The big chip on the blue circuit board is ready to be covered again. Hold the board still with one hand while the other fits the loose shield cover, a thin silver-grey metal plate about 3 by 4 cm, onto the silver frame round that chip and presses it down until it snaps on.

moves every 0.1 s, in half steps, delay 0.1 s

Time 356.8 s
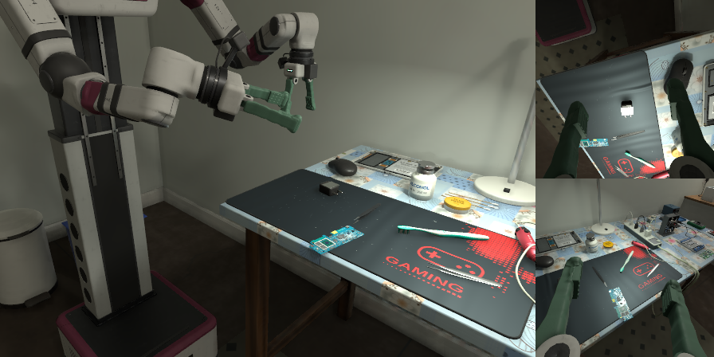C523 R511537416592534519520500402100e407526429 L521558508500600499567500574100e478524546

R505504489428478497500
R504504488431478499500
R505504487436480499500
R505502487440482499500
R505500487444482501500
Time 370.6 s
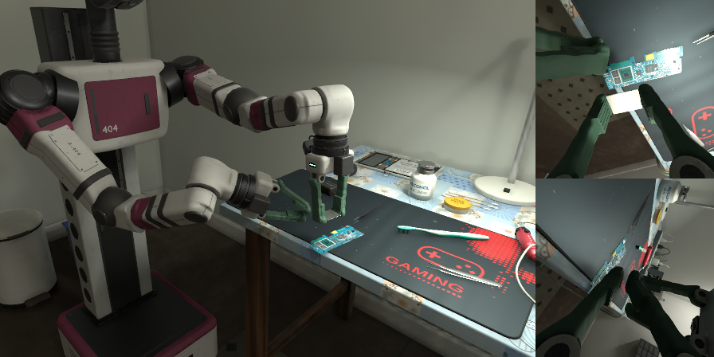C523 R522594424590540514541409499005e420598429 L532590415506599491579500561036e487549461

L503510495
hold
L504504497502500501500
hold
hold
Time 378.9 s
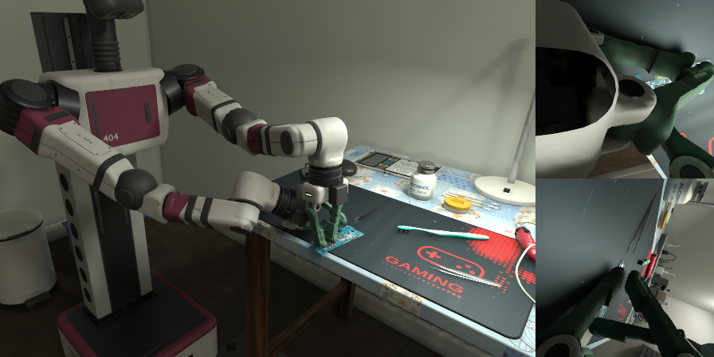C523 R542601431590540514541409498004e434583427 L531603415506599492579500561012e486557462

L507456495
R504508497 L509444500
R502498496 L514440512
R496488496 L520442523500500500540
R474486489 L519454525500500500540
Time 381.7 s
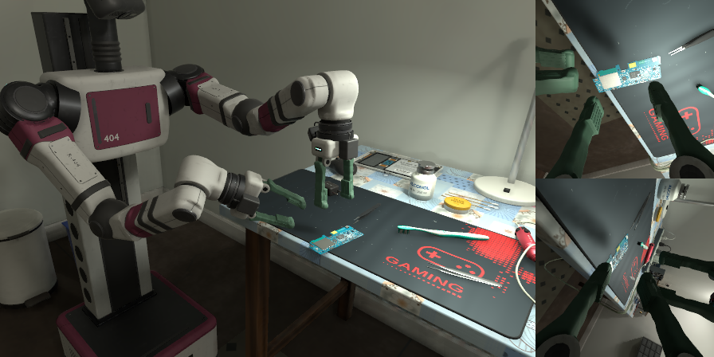C523 R517591422590541514541409497035e418600427 L535583422507599491579500561060e491552465

hold
hold
hold
hold
hold
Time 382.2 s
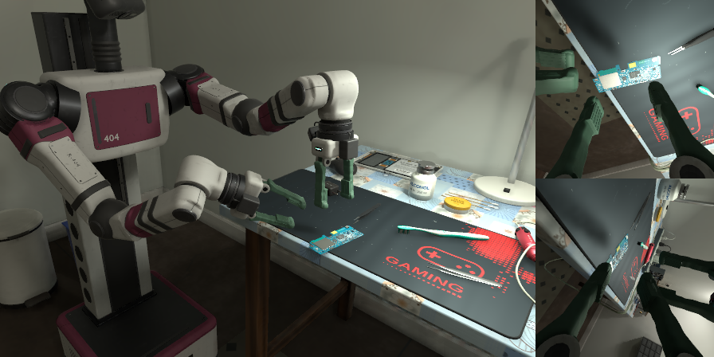C523 R517591422590541514541409497035e418600427 L535583422507599491579500561060e491552465

done
